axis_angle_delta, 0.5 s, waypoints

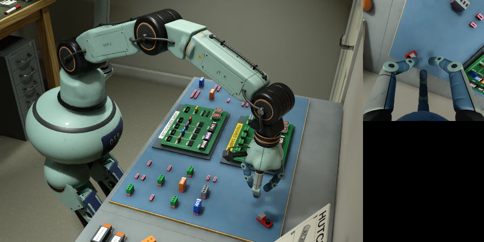R 606 -237 958, -1 1 -100, 0 100 1, 25, tips 0 -21 147, 18 10 147, -18 10 147. Base. Camera 687 -1028 1684, -28 78 -56, 94 35 1

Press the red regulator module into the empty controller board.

position: 2.2 -2.4 -4.4; rotation: -0.34 -0.74 -0.58 0.9; gripper: 2.5; thumb: 0.0 0.0 0.0; index: 0.0 0.0 0.0; middle: 0.0 0.0 0.0
base: 0.0 0.0 0.0
